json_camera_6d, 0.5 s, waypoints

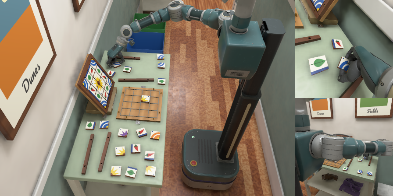R -192 -202 1669, 8 75 65, -86 38 -34, 25, tips 16 19 107, 16 75 108, 6 44 74, -10 40 66, -21 39 59. Base. Camera 1105, 0 -67 -74
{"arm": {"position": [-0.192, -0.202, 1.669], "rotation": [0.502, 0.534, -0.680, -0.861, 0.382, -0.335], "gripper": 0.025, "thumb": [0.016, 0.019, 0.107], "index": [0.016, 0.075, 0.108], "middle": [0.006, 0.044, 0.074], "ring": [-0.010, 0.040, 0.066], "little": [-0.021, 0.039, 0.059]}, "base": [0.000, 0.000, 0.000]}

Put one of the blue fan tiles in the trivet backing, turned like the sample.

{"arm": {"position": [-0.192, -0.202, 1.670], "rotation": [0.501, 0.536, -0.680, -0.862, 0.381, -0.335], "gripper": 0.009, "thumb": [0.017, 0.029, 0.104], "index": [0.018, 0.065, 0.104], "middle": [0.007, 0.044, 0.068], "ring": [-0.010, 0.040, 0.061], "little": [-0.020, 0.039, 0.056]}, "base": [0.000, 0.000, 0.000]}
